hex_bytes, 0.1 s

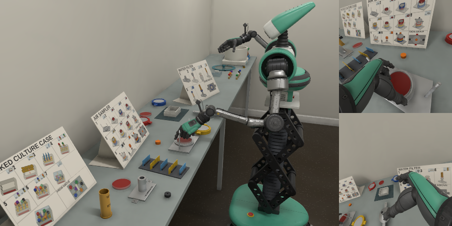R 398 403 2248, -52 58 -63, -77 0 64, 96, tips 15 -12 123, 21 106 124, 4 106 125, -13 107 122, -28 104 102. L 78 774 1624, -18 90 39, 91 0 42, 68, tips 15 9 124, 15 -103 124, 6 -44 74, -10 -40 66, -22 -39 60. Base. Camera 828, 0 36 93, 100 1 0

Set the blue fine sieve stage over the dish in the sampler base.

80080080080080080000080080080080080080080080080080080080080080080083681178F8008008004A2800800800800800800800800800800800800800800800800800800
